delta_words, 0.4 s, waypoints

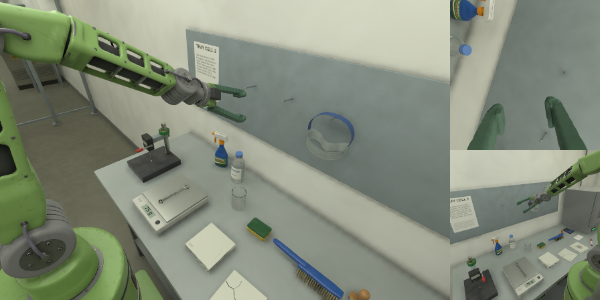R 64 359 793, 58 46 67, -1 -82 57, 70. Camera 883, 1 58 81, 100 -2 0

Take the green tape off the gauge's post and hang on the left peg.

R left 107 down 18 away 72 tipaway 7 cw 11 tipleft 22 open 23
